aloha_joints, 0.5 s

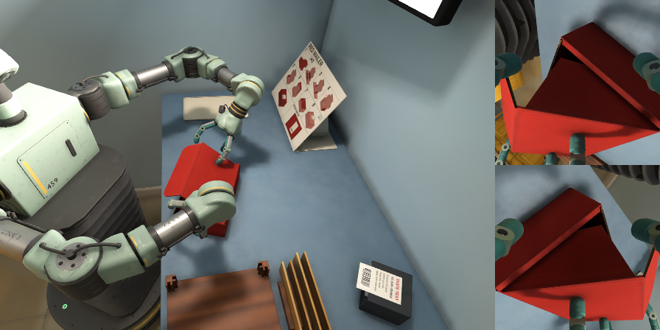R joints 94 6 -90 66 -89 111 70, 467 67 129, -47 29 -84, -56 64 53, 108, tips 0 -62 147, 53 31 147, -54 31 146. L joints 96 63 -92 91 -94 122 60, 413 319 131, -35 -45 -82, 23 80 -55, 112, tips 0 63 147, 54 -32 147, -57 -33 147. Torso joints 286. Base. Camera 750 -346 870, -20 64 -74, 93 36 5
[1.676, 1.100, -1.603, 1.590, -1.646, 2.121, 1.049, 0.79, 0.000, 0.063, 0.147, 0.054, -0.032, 0.147, -0.057, -0.033, 0.147, 1.647, 0.109, -1.575, 1.146, -1.556, 1.937, 1.227, 0.76, 0.000, -0.062, 0.147, 0.053, 0.031, 0.147, -0.054, 0.031, 0.146, 0.286, 0.000, 0.000, 0.000]

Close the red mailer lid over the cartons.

[1.669, 1.097, -1.585, 1.629, -1.619, 2.121, 1.170, 0.91, 0.000, 0.071, 0.147, 0.062, -0.036, 0.147, -0.066, -0.039, 0.147, 1.648, 0.075, -1.594, 1.086, -1.524, 2.014, 1.216, 0.87, 0.000, -0.069, 0.147, 0.060, 0.034, 0.146, -0.061, 0.035, 0.146, 0.286, 0.000, 0.000, 0.000]
